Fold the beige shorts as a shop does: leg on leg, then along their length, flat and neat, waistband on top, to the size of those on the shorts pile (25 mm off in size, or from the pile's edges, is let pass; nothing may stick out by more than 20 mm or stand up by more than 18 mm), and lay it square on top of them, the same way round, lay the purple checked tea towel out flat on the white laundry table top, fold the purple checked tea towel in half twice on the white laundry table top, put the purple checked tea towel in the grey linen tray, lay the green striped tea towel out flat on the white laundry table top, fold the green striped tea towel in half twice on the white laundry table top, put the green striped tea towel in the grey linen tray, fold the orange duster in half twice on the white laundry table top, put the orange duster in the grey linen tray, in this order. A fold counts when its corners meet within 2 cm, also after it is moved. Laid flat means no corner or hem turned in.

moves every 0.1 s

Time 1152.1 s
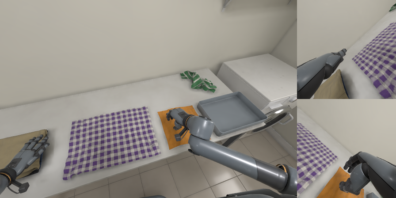C549 R532649339493599516463483591038t517520623i526574624m506574624r485574621e613595252 L373660300497597524513524404027t558397574i533360600m506347601r478356597e374550209 E493549

L480480524494502499500e495464543
L483484520495502500500t498500500e498477533
L487488514497501500500t493497500i500498497e500486520
L492493508498501500500t498499500i500497497
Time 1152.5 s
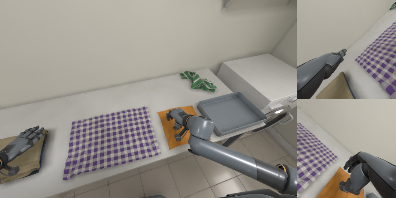C549 R532649339493599516463483591038t517520623i526574624m506574624r485574621e613595252 L367654307498598518511518402026t556396574i533360600m506347601r478356597e373539224 E493549

L496497503
L500499501500500500500
hold
Li500498497
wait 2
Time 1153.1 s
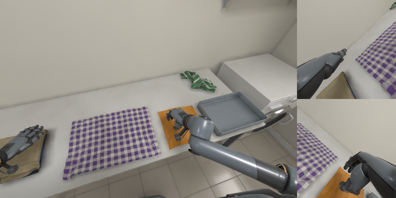C549 R532649339493599516463483591038t517520623i526574624m506574624r485574621e613595252 L366654308498599517511517402027t558397574i533358598m506347601r478356597e373539225 E493549

Li500499498
Li500498497
hold
Li500498497
hold
Li500499499
Lt509506503i500504504m500502502
Lt522529518i498515513m500512511r501505505
Lt516559537i497524519m500526518r502515513
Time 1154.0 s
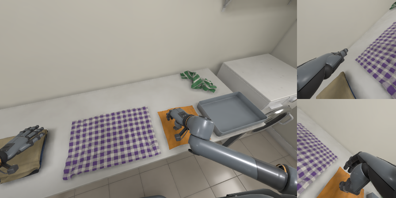C549 R532649339493599516463483591038t517520623i526574624m506574624r485574621e613595252 L366654308498599517511517402029t567403578i532364604m506350605r478357598e373539225 E493549

Lt486584546i497524517m500534517r503523518
Lt444587535m500532512r503529518
Lt443564516i499514507m500522506r502521511
Lt464536501r501515506
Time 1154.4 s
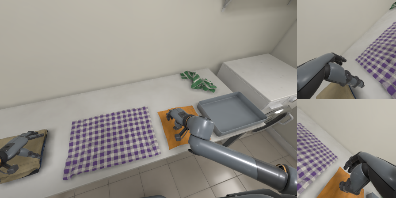C549 R532649339493599516463483591038t517520623i526574624m506574624r485574621e613595252 L366654308498599517511517402092t534497626i530389621m506388623r481387619e373539225 E493549

Lt487517496
Lt493507498 B501500500
B509500500
B524500500
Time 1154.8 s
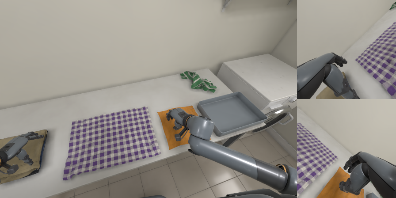C549 R532648340493598516463482591038t517520623i526574624m506574624r485574621e613595253 L366654309498598517511518402096t518513622i529394624m506393624r482393621e373539226 E493549

B539500500
B547500500
B549500500
B545500500
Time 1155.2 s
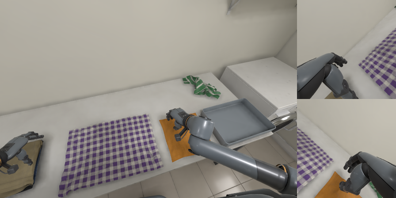C549 R532649339493599516463483591038t517520623i526574624m506574624r485574621e613595250 L366654308498599517511517402096t517513622i529394624m506393624r482393621e373539223 E493549

B533500501
B516500501
hold
hold
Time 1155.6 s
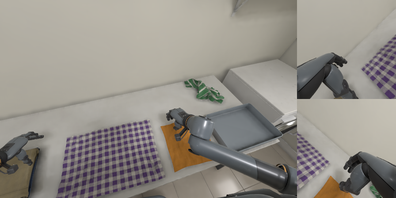C549 R532649339493599515463483592038t517520623i526574624m506574624r485574621e613595251 L366654308498599517511517402096t517513622i529394624m506393624r482393621e373538224 E493549

hold
hold
hold
hold
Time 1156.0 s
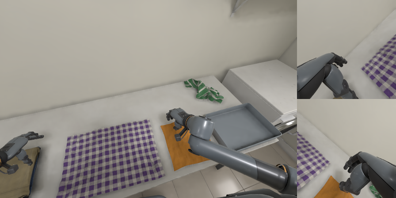C549 R532649339493599516463483591038t517520623i526574624m506574624r485574621e613595252 L366654308498599517511517402096t517513622i529394624m506393624r482393621e373539224 E493549

hold
hold
R500498498e502502501 Le501498502
Re503505502 L500499500e503496504
